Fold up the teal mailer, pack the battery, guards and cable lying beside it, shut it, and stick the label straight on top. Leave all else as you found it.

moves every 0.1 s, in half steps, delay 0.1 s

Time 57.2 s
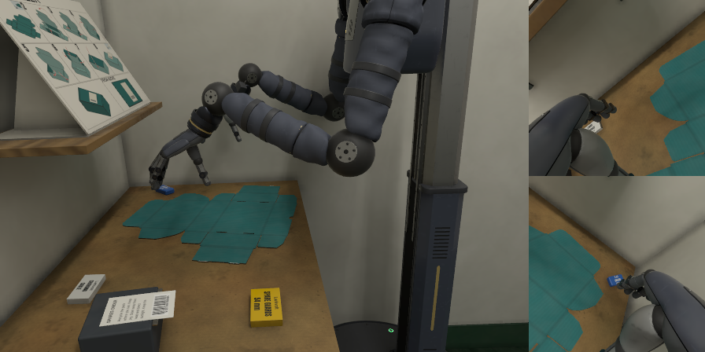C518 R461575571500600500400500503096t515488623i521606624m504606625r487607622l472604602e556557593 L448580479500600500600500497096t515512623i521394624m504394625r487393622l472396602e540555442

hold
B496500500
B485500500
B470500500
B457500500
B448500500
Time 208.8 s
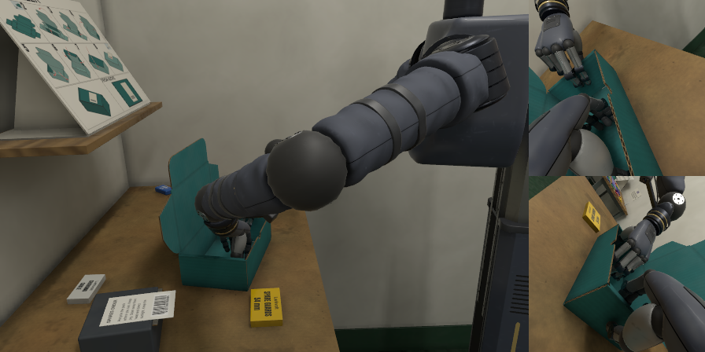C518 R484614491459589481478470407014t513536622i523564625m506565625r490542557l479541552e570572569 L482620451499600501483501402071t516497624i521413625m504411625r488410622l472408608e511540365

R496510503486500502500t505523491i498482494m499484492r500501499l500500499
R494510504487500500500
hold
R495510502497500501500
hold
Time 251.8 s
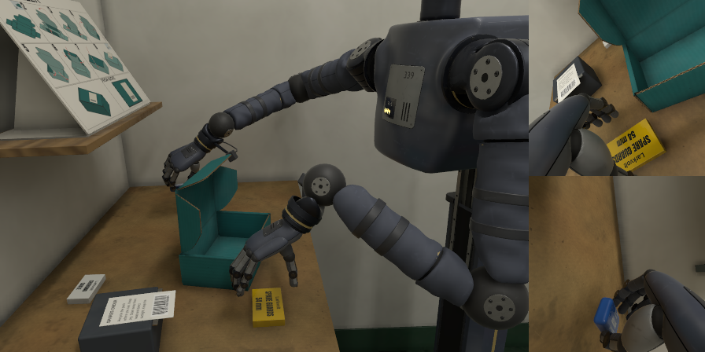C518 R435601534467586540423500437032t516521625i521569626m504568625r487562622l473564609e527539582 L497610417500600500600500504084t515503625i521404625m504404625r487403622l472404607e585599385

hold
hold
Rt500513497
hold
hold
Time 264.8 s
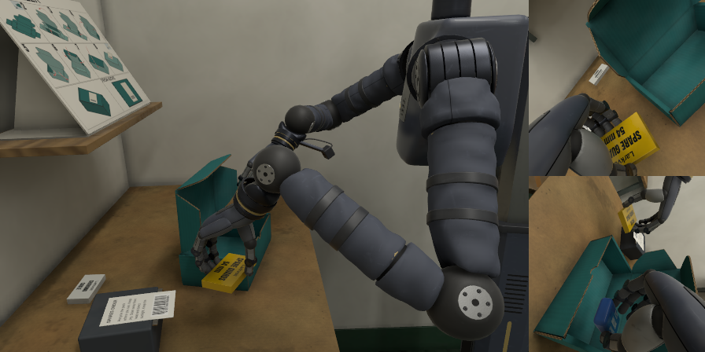C518 R489594477453587516470501405032t516521625i521569626m504568625r487562622l473564609e546559566 L481597412500600500591500459053t515490624i521422626m504422625r487423622l473425609e563587365

R450548480500488504500
R463564494499492502500
R475572501
R484572506
R494558504
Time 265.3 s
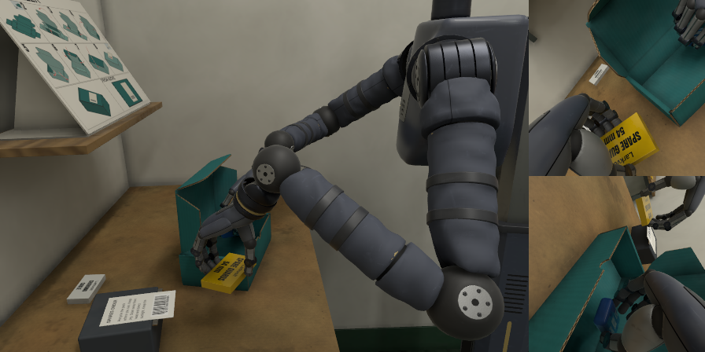C518 R479611474451586513476500403032t516521625i521569626m504568625r487562622l473564609e546564561 L481597412500600500591500459053t514490624i521422626m504422625r487422622l473425609e563587365

R497536501499500502500 Lt501486499i500507499r500503500
R500522500
R503516499
R502512501t499514497
R499510502
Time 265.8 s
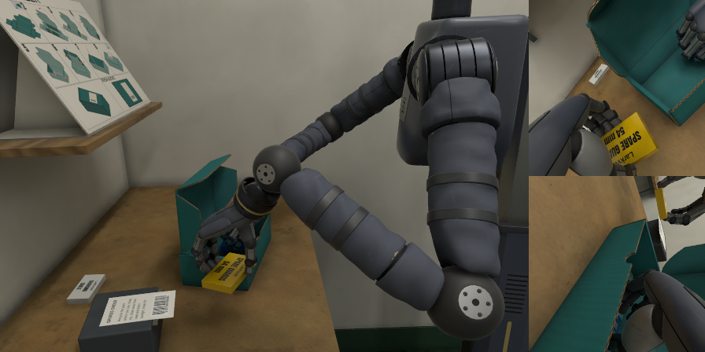C518 R479617474450586512476500403033t516520625i521568626m504568624r487562622l473564609e547567560 L481597412500600500591500459053t515490625i521423625m504422625r487423622l473425609e563587365

hold
hold
hold
Rt500507499i500495499m500498500
Rt501500500i500501500m500499500
Rt500499500i500502500m500502500r500502500l500502500
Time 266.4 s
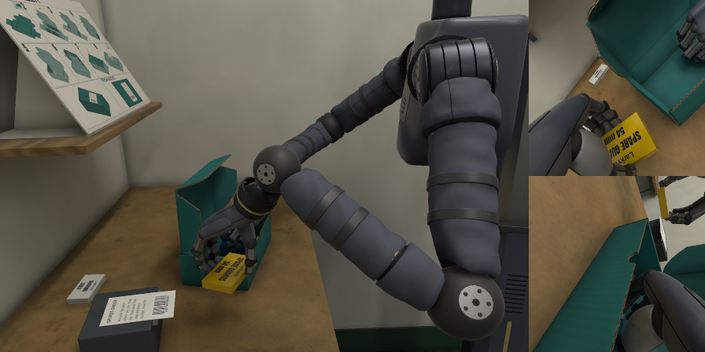C518 R479618474450585512476500403033t515520625i521568626m503568624r487562622l473564609e548567560 L481597412500600500591500459053t515490625i521423625m504422625r487423622l473425609e563587365

R499500502t500498500i500503500m500503500r500503500l500503500
Rt500497500i500504500m500505501r500505500l500505500
Rt500493500i500509500m500509501r500510500l500512500
Rt500492500i500511500m500512501r500515500l500516500
hold
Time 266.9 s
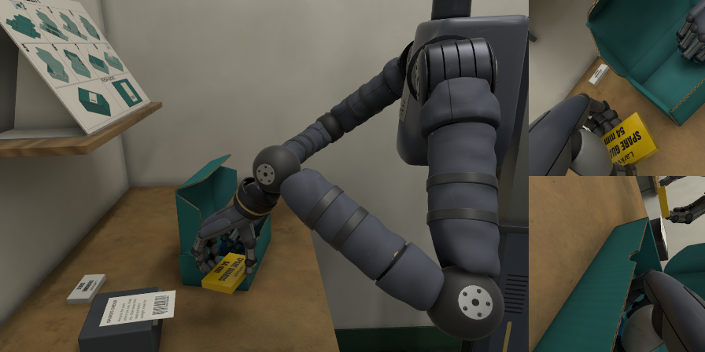C518 R478618475450586513476500403047t515514625i521576626m503575625r487570622l473574609e547567560 L481597412500600500591500459053t515490625i521423625m504422625r487423622l473425609e563587365

Rt500498499r500511500
Rl500504500
Rm501501500
hold
hold
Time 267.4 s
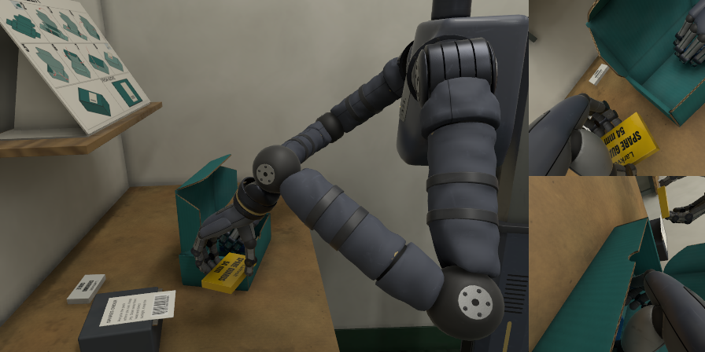C518 R478618474450586512476500403057t515511624i521582626m504583625r487584622l473586609e547567560 L481597412500600500591500459053t515490625i521423625m504422625r487423622l473425609e563587365

hold
R500478500
R500440500
R502416501499502497500
R508414502499504493500
R514432502495506487500
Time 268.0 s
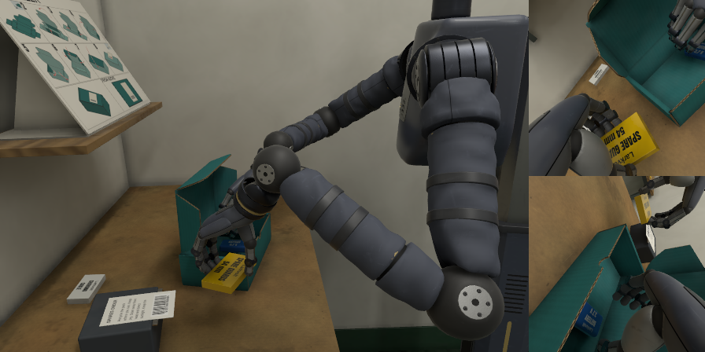C518 R479602474452587513474500403057t515511624i521582626m504583625r487584622l473586609e544561562 L481597412500600500591500459053t515490625i521423625m504422625r487423622l473425609e563587365

R522460504491512478500e490476511
R528480507488516470500 L504496524500498500500t501485499m500504499r501503499
R530486507489516468500 L508490566500496500500
R528490507489514472500 L511488585500494500500
R522492506492510479500 L509492573500494500500
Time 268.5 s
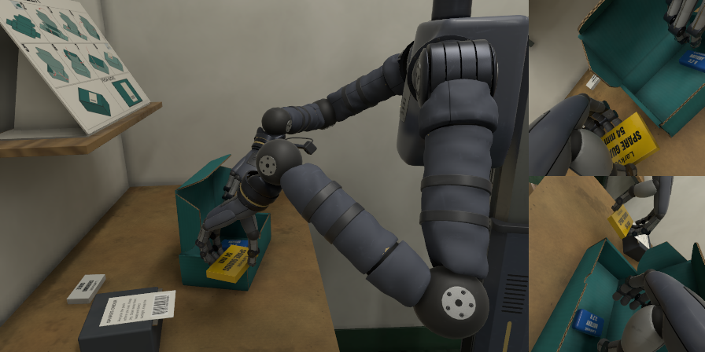C518 R488596476478597507461498408057t515511624i521582626m504583625r487584622l473586609e543557565 L483595425500600500592500462053t516490625i521423625m504422625r487423622l473425609e557589371

R516494503493508483500 L507496559500496500500
R514494502493508486500 L507496554500496500500
R519494507493510481500 L502500565500494500500
R524492514491516478500 L490504582500488500500
R524494529492524480500 L476510584500484500500
